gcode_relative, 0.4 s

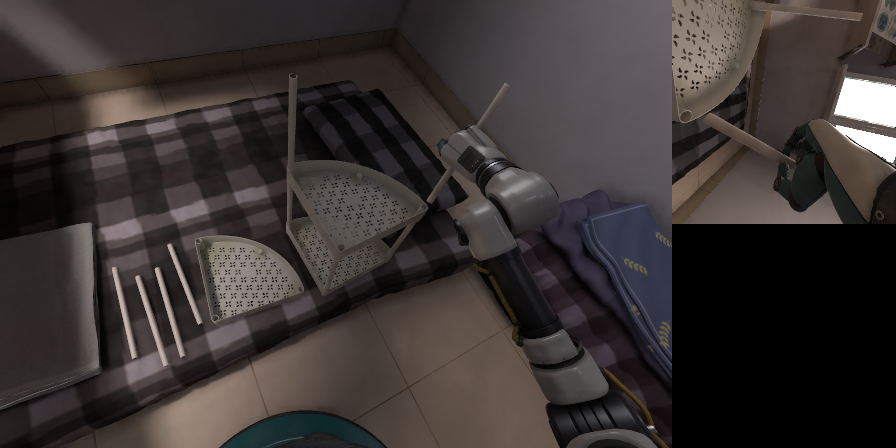R 654 -460 579, 56 -65 -51, 78 63 6, 1, tips 17 36 105, 20 58 107, 6 45 62, -10 43 57, -21 38 54. Base. Head -17 32. Camera 315 -30 1018, 44 -25 -86, -26 -96 15

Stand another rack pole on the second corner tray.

G91 G1 X0.0 Y0.0 Z-2.2 A0.0 B0.0 C0.0 S0.1
